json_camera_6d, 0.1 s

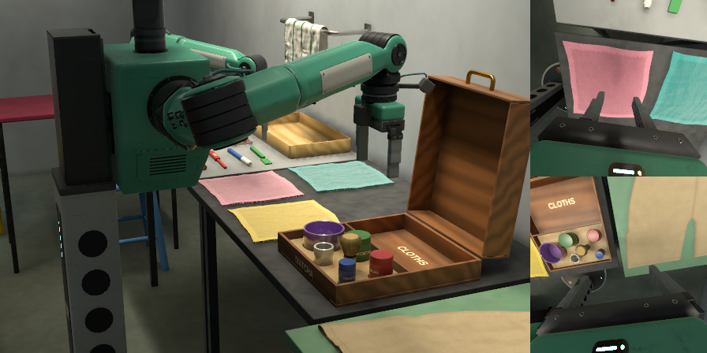R 211 -26 1460, 1 95 30, 35 28 -89, 110. L -33 -119 2310, 3 96 27, 96 -10 27, 52. Base. Camera 732, -1 -95 -30
{"right": {"position": [0.211, -0.026, 1.460], "rotation": [0.936, -0.114, 0.332, 0.351, 0.280, -0.894], "gripper": 0.110}, "left": {"position": [-0.033, -0.119, 2.310], "rotation": [-0.286, -0.253, 0.924, 0.958, -0.103, 0.268], "gripper": 0.052}, "base": [0.000, 0.000, 0.000]}

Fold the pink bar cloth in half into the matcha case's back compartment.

{"right": {"position": [0.211, -0.026, 1.461], "rotation": [0.936, -0.114, 0.332, 0.351, 0.281, -0.893], "gripper": 0.110}, "left": {"position": [-0.058, -0.104, 2.347], "rotation": [-0.337, -0.247, 0.909, 0.941, -0.118, 0.317], "gripper": 0.052}, "base": [0.000, 0.000, 0.001]}
